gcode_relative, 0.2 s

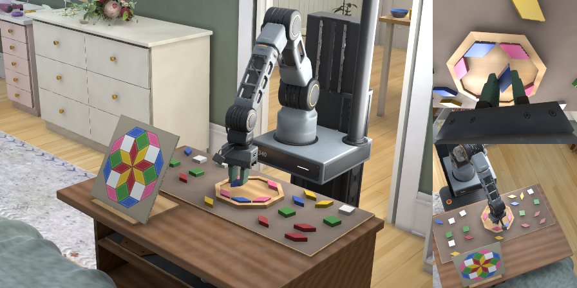R 471 105 67, 1 -1 -100, 24 -97 1, 24. Camera 1816 1235 861, -69 -63 -36, -68 74 1

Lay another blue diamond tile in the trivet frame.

G91 G1 X-16.9 Y24.6 Z-0.1 A0.1 B0.2 C8.2 S18.0
